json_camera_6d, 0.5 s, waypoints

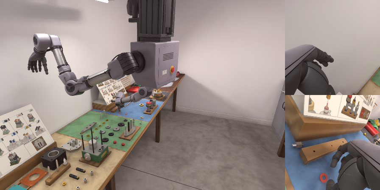R -238 160 1793, 0 94 35, -13 -34 93, 14, tips 16 26 109, 23 66 110, 5 43 75, -11 40 66, -27 37 59. L -646 -152 1122, 0 94 35, 80 21 -56, 96, tips 15 12 123, 26 -105 124, 5 -106 125, -16 -106 122, -40 -102 103. Base. Camera 1618, 0 -94 -35
{"right": {"position": [-0.238, 0.160, 1.793], "rotation": [-0.992, 0.043, -0.122, -0.130, -0.344, 0.930], "gripper": 0.014, "thumb": [0.016, 0.026, 0.109], "index": [0.023, 0.066, 0.110], "middle": [0.005, 0.043, 0.075], "ring": [-0.011, 0.040, 0.066], "little": [-0.027, 0.037, 0.059]}, "left": {"position": [-0.646, -0.152, 1.122], "rotation": [0.602, -0.275, 0.750, 0.798, 0.211, -0.564], "gripper": 0.096, "thumb": [0.015, 0.012, 0.123], "index": [0.026, -0.105, 0.124], "middle": [0.005, -0.106, 0.125], "ring": [-0.016, -0.106, 0.122], "little": [-0.040, -0.102, 0.103]}, "base": [0.000, 0.000, 0.000]}

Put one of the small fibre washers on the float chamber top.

{"right": {"position": [-0.238, 0.164, 1.796], "rotation": [-0.991, 0.041, -0.131, -0.137, -0.344, 0.929], "gripper": 0.013, "thumb": [0.016, 0.027, 0.108], "index": [0.023, 0.067, 0.110], "middle": [0.005, 0.043, 0.074], "ring": [-0.011, 0.040, 0.066], "little": [-0.027, 0.037, 0.060]}, "left": {"position": [-0.646, -0.152, 1.122], "rotation": [0.602, -0.276, 0.749, 0.798, 0.211, -0.564], "gripper": 0.096, "thumb": [0.015, 0.012, 0.123], "index": [0.026, -0.105, 0.124], "middle": [0.005, -0.106, 0.125], "ring": [-0.016, -0.106, 0.122], "little": [-0.040, -0.102, 0.103]}, "base": [0.000, 0.000, 0.000]}
